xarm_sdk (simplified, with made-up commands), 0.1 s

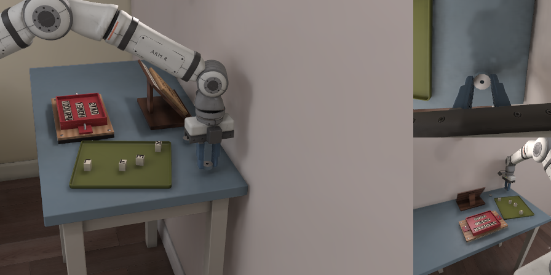R 733 -176 894, 0 0 -100, 100 4 0, 26. Base. Camera 368 -1226 1596, 28 82 -49, 95 -30 5
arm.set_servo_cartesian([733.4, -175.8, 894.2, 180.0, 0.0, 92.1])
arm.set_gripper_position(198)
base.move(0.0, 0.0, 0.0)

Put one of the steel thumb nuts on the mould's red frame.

arm.set_servo_cartesian([711.6, -154.9, 918.8, 180.0, 0.0, 93.6])
arm.set_gripper_position(122)
